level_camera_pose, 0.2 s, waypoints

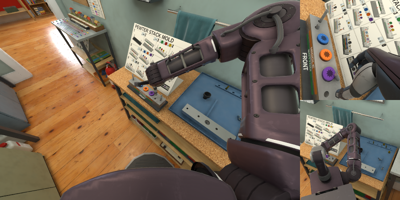R 33 409 363, 12 99 0, 4 0 100, 36, tips 13 5 105, 13 70 105, 5 37 63, -8 34 55, -18 33 50. Base. Camera 508, 0 82 57, 100 0 0
R508602341512599500504500600036t500500500i500500500m500500500r500500500l500500500 B500500500

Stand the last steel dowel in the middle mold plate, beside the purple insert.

R507602341519598500503500600024t500508500i500488500l500500499
